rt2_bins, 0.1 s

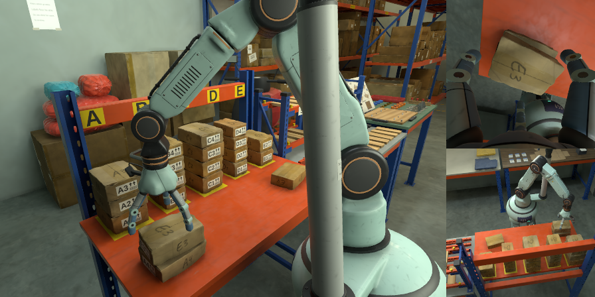R 284 308 136, 0 0 -100, -16 -99 0, 141, tips 0 -78 147, 68 39 147, -68 39 147. Base. Camera -238 573 545, 68 -63 -37, -68 -73 -2

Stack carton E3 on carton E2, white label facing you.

0 126 128 122 128 128 133 17 128 128 128 128 128 128 128 128 128 128 128 128
